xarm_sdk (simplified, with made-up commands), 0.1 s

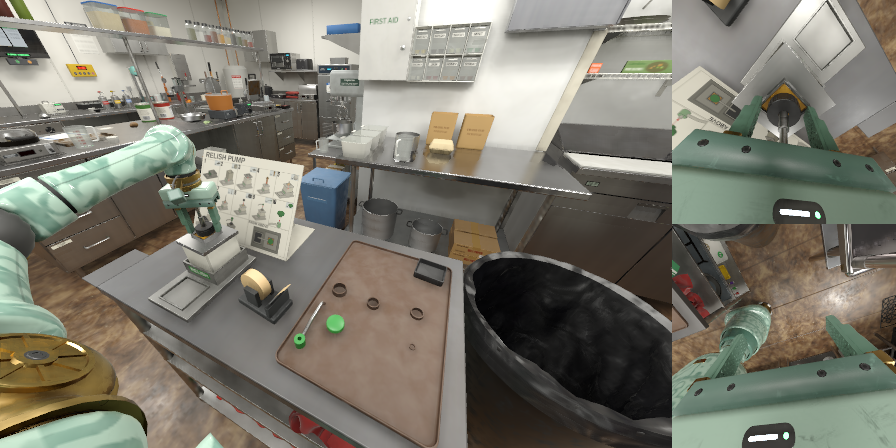R 355 -446 297, 0 0 -100, 0 -100 0, 110. L 393 600 156, 0 0 -100, -60 80 0, 59. Base. Head 31 34. Camera 160 46 497, 71 43 -56, 52 -85 0
right.set_servo_cartesian([354.6, -445.9, 297.5, -180.0, 0.0, 0.0])
right.set_gripper_position(850)
left.set_servo_cartesian([393.3, 600.2, 156.2, -179.9, 0.2, -143.0])
left.set_gripper_position(457)
base.move(0.0, 0.0, 0.0)
head.move(31.5, 34.0)

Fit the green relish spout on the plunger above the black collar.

left.set_servo_cartesian([392.8, 599.7, 160.3, -179.9, 0.2, -143.0])
base.move(-0.1, 0.0, 0.0)
head.move(31.3, 34.0)
